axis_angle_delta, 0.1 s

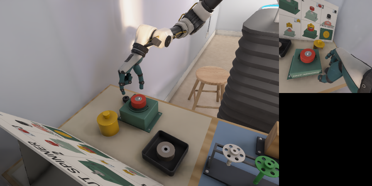R 487 -410 85, 19 27 -94, 93 -36 8, 43, tips 15 7 124, 15 87 126, 7 44 74, -10 40 66, -22 39 60. Base. Camera 861 -9 486, -57 -55 -61, -65 76 -8

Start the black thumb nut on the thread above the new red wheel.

position: -0.4 -0.8 -1.4; rotation: -0.70 0.35 0.62 9.7; gripper: 4.3; thumb: 0.0 0.0 0.0; index: 0.0 0.0 0.0; middle: 0.0 0.0 0.0; ring: 0.0 -0.1 0.0; little: 0.0 0.0 0.0
base: 0.0 0.0 0.0
